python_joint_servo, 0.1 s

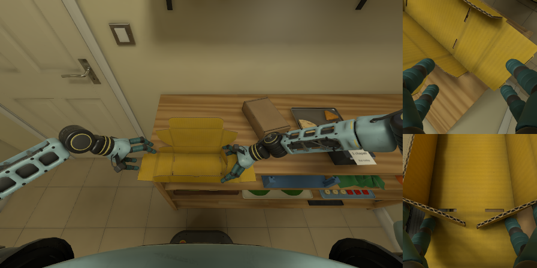R joints 90 42 -140 99 -10 21 158, 404 -95 890, -1 71 -71, 100 1 0, 112, tips 19 -72 127, 19 76 126, -19 55 133, -19 -55 134. L joints 6 72 -27 120 84 -54 -32, 405 223 963, 21 -50 -84, -42 73 -54, 82, tips 19 50 131, 19 -49 131, -19 -49 131, -19 49 131. Torso joints 811. Base. Head 0 54. Camera 123 0 1501, 58 0 -81, 0 -100 0
right.servo_j([1.579, 0.739, -2.447, 1.723, -0.166, 0.358, 2.757])
right.gripper.move(0.112)
right.move_thumb(0.019, -0.072, 0.127)
right.move_index(0.019, 0.076, 0.126)
right.move_middle(-0.019, 0.055, 0.133)
right.move_ring(-0.019, -0.055, 0.134)
left.servo_j([0.100, 1.256, -0.474, 2.089, 1.460, -0.946, -0.556])
left.gripper.move(0.082)
left.move_thumb(0.019, 0.050, 0.131)
left.move_index(0.019, -0.049, 0.131)
left.move_middle(-0.019, -0.049, 0.131)
left.move_ring(-0.019, 0.049, 0.131)
torso.move(0.811)
base.move(0.000, 0.000, 0.000)
head.move(0.001, 0.949)

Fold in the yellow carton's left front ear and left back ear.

right.servo_j([1.561, 0.719, -2.444, 1.700, -0.168, 0.364, 2.752])
right.move_thumb(0.018, -0.062, 0.131)
right.move_index(0.019, 0.056, 0.133)
right.move_middle(-0.019, 0.054, 0.134)
right.move_ring(-0.019, -0.053, 0.134)
left.servo_j([0.110, 1.223, -0.470, 2.007, 1.574, -1.003, -0.497])
left.gripper.move(0.096)
left.move_thumb(0.019, 0.058, 0.131)
left.move_index(0.019, -0.058, 0.131)
left.move_middle(-0.019, -0.058, 0.131)
left.move_ring(-0.019, 0.058, 0.131)
